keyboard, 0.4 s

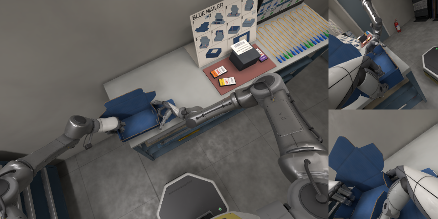R -120 872 308, -88 26 -39, -37 10 92, 104, tips 6 -31 123, 25 127 128, 6 126 133, -11 35 93. L -301 861 220, 0 100 0, -91 0 -41, 3, tips 17 -42 132, 23 -61 134, 5 -61 133, -11 -46 61. Base. Camera 1786, -6 93 36, 100 7 0

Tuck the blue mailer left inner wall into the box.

R> d15 w8 thumb 0 1 0 index 1 0 -1 ring 0 0 -1 L> d20 f9 w5 q1 x3 thumb -5 15 9 index 1 -8 4 middle 1 -8 4
